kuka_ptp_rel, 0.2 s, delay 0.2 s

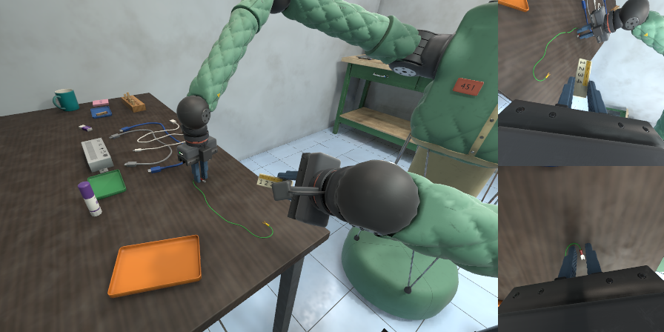R joints -59 137 26 85 -59 54 -77, 858 -496 12, 1 0 -100, -99 -10 -1, 17. L joints 67 15 -58 78 -72 70 6, 853 -180 161, -22 -83 -51, -60 -30 75, 24. Torso joints 577. Camera 1161 53 454, -57 -61 -55, -74 67 1

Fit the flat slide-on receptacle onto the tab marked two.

R: PTP_REL {A1 -0.12, A2 0.06, A3 0.07, A4 -0.20, A5 0.08, A6 0.06, A7 -0.10}
R: GRIP(0.3)
L: PTP_REL {A1 0.00, A2 -0.04, A3 0.00, A4 -0.08, A5 0.01, A6 0.02, A7 -0.04}
L: GRIP(0.0)
